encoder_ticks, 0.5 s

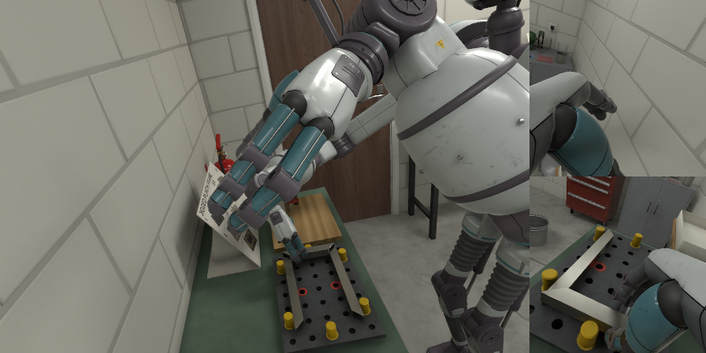R joints 62 23 -56 78 91 -82 -47, 641 17 924, -27 0 -96, -7 100 2, 19, tips 21 40 152, 33 80 154, 8 77 154. L joints 66 51 -14 114 16 -107 104, 708 501 1461, 81 -5 -59, -9 -99 -5, 119, tips 21 14 152, 30 -130 154, 6 -130 154. Torso joints 556. Base. Camera 676 799 1596, 3 -90 -44, -98 7 -19
2749,2311,1405,2934,3081,1111,1513,19,21,40,152,33,80,154,8,77,154,2796,2624,1889,3346,2232,826,3237,119,21,14,152,30,-130,154,6,-130,154,556,0,0,2048

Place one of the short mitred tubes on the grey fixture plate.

2743,2307,1404,2925,3078,1115,1504,4,24,73,138,32,65,149,7,58,145,2796,2624,1889,3347,2232,826,3237,119,21,13,152,30,-130,154,6,-130,154,556,0,0,2048
